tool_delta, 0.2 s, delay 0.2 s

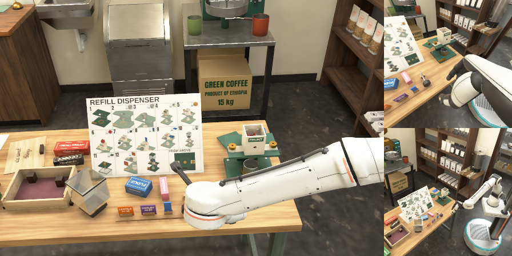R 11 774 638, -37 87 31, 78 11 61, 33, tips 21 29 177, 22 104 178, 9 62 105, -14 57 94, -30 55 85. Base. Camera 940, -2 61 80, 100 3 0

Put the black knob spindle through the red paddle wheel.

R519515561484520539499t500500500i499500500m500500500r500500499l500500500 B500500500
